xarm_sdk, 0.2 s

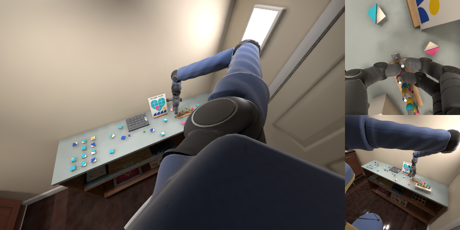R 472 -750 71, 0 -1 -100, 56 -83 1, 3, tips 0 -15 158, 15 13 160, -15 8 159. Base. Head -58 48. Camera 95 -78 880, 35 -57 -75, -85 -52 0
arm.set_servo_cartesian([472.2, -750.4, 71.0, 179.6, 0.2, 34.0])
arm.set_gripper_position(18)
arm.move_thumb(0.0, -14.8, 158.4)
arm.move_index(15.2, 13.3, 160.4)
arm.move_middle(-15.2, 8.4, 159.0)
base.move(0.0, 0.0, 0.0)
head.move(-58.5, 48.0)

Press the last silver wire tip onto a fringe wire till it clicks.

arm.set_servo_cartesian([439.3, -790.8, 97.4, 180.2, 0.1, 36.0])
arm.set_gripper_position(2)
arm.move_thumb(0.0, -12.6, 156.7)
arm.move_index(15.2, 9.9, 158.3)
arm.move_middle(-15.2, 8.3, 158.9)
base.move(0.1, 0.0, 0.0)
